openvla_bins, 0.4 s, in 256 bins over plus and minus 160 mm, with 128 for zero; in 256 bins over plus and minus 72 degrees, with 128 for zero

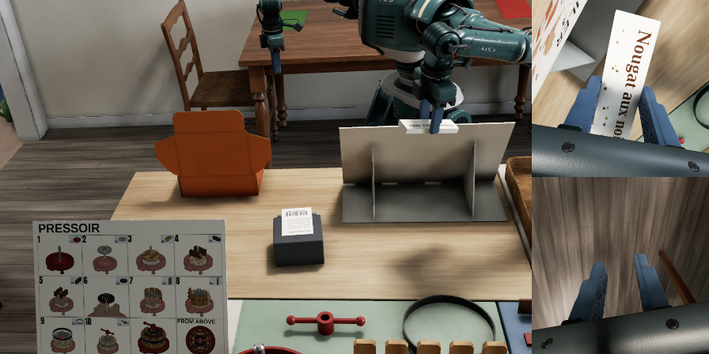R 35 -361 2122, 10 84 53, 17 51 -84, 30. L 376 -125 1484, 4 78 62, 30 58 -75, 39. Base. Camera 1021, -9 -85 -52

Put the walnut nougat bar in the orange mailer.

128 128 128 128 128 128 69 95 80 181 121 163 156 69 128 128 128
